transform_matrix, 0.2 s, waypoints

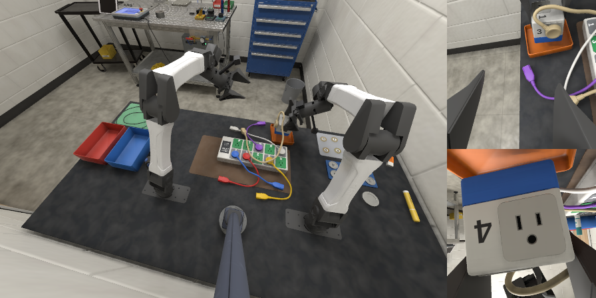R 469 -164 95, 5 79 -62, -100 0 -7, 71. L 493 45 238, 15 -81 -57, -91 11 -40, 73. Camera -91 15 633, 54 12 -83, 21 -98 0
right matrix: 0.058 -0.997 0.045 0.469 -0.618 0.000 0.786 -0.164 -0.784 -0.074 -0.616 0.095; gripper: 0.071
left matrix: -0.390 -0.908 0.154 0.493 -0.579 0.111 -0.808 0.045 0.716 -0.404 -0.569 0.238; gripper: 0.073

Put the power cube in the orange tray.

right matrix: 0.053 -0.998 0.042 0.468 -0.621 0.000 0.784 -0.164 -0.782 -0.068 -0.619 0.085; gripper: 0.063
left matrix: -0.390 -0.908 0.155 0.493 -0.579 0.111 -0.808 0.045 0.716 -0.405 -0.569 0.238
